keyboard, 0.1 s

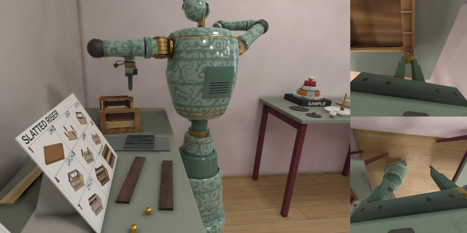R 313 113 1833, 1 100 0, 90 -1 43, 110. L -269 295 1487, 0 100 0, -5 0 100, 16. Base. Camera 485, 1 31 95, 100 -4 0

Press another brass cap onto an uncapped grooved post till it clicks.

L> x16
